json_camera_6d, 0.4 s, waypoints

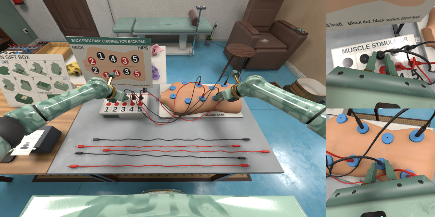R 316 -71 688, -25 9 96, 90 -35 27, 24. L -227 -67 704, 23 9 97, 91 33 -25, 24. Base. Head 0 53. Camera 593, 0 -61 -80
{"right": {"position": [0.316, -0.071, 0.688], "rotation": [-0.357, -0.934, -0.004, 0.900, -0.345, 0.267], "gripper": 0.024}, "left": {"position": [-0.227, -0.067, 0.704], "rotation": [0.341, -0.940, 0.002, 0.911, 0.330, -0.246], "gripper": 0.024}, "base": [0.000, 0.000, 0.000], "head": [0.001, 0.919]}

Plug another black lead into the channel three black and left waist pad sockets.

{"right": {"position": [0.340, -0.093, 0.575], "rotation": [-0.549, -0.822, 0.151, 0.825, -0.504, 0.255], "gripper": 0.024}, "left": {"position": [-0.250, -0.085, 0.595], "rotation": [0.535, -0.830, 0.158, 0.837, 0.496, -0.232], "gripper": 0.024}, "base": [0.000, 0.000, 0.000], "head": [0.001, 0.918]}
